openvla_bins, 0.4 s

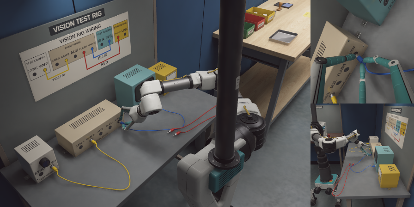R -157 100 1465, -49 32 81, 57 82 1, 17, tips 0 -27 200, 7 5 198, -8 6 198. Base. Camera 1010, -2 -80 -60

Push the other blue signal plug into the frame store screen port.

126 127 130 127 128 128 27 128 128 128 128 128 128 128 128 128 128 128 128
